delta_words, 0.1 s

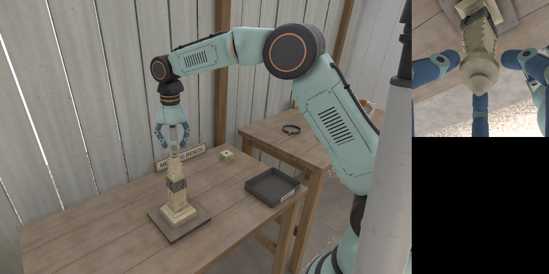R -107 398 696, 0 100 -2, 94 -1 -35, 47, tips 0 -31 147, 27 16 146, -28 16 146. Base. Camera 720, 0 46 89, 100 0 0

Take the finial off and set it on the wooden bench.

R right 0 tipaway 0 close 9t500505500i496497500m504498500 B500500500
